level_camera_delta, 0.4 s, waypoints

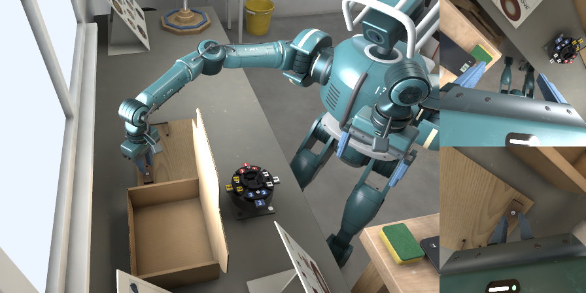R -212 811 715, 2 100 0, -54 1 -84, 24. L 322 555 497, 0 100 0, -74 0 68, 110. Base. Camera 878, 1 71 70, 100 -2 0

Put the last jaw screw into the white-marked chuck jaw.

R502533497500500500500 L500500500 B500500500
